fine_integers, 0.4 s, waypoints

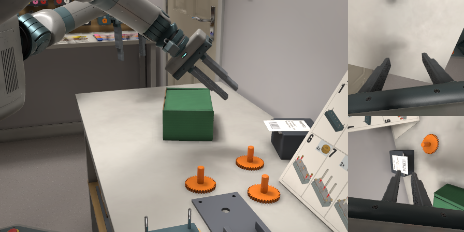R 753 96 179, 73 18 -66, -67 0 -74, 26. L 359 420 178, 4 3 -100, -57 -82 -5, 80. Base. Camera 888 -934 501, -25 90 -36, 96 27 1
75262,9635,17864,-17337,16014,-5897,2631,35879,42019,17752,-29562,9364,-456,8042,0,0,0

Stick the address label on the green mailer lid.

82394,12523,10731,-18811,14224,-6656,2631,35851,42018,17770,-29560,9370,-449,8042,4,-14,2
